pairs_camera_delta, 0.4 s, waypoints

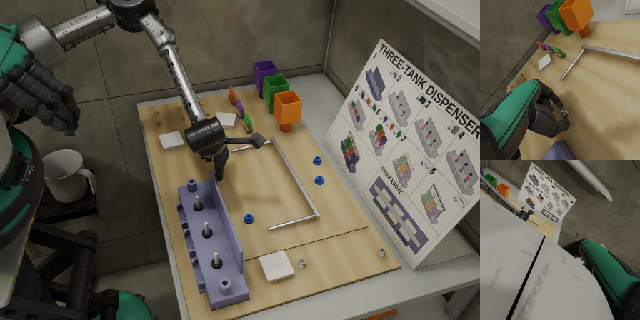R -266 -50 504, -1 73 68, 99 -9 11, 96, tips 15 -12 123, 21 106 124, 4 106 125, -13 107 122, -28 104 102. L -47 24 1002, 0 73 68, -5 68 -73, 13, tips 15 -27 125, 15 -67 126, 6 -44 74, -10 -40 66, -21 -39 60. Base. Camera 729, 0 -73 -68

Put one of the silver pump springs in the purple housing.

R: position x=+0 y=+0 z=+0 thumb thumb_x=+0 thumb_y=+0 thumb_z=+0 index index_x=+0 index_y=+0 index_z=+0 middle middle_x=+0 middle_y=+0 middle_z=+0 ring ring_x=+0 ring_y=+0 ring_z=+0 little little_x=+0 little_y=+0 little_z=+0 | L: position x=+0 y=+3 z=+3 rotation rx=+0.0 ry=-0.4 rz=-0.3 grip=-1 thumb thumb_x=+0 thumb_y=+0 thumb_z=+0 index index_x=+0 index_y=+0 index_z=+0 middle middle_x=+1 middle_y=+0 middle_z=+0 ring ring_x=-1 ring_y=+0 ring_z=+0 little little_x=+0 little_y=+0 little_z=+0 | base forward=+0 left=+0 turn_left=+0.0
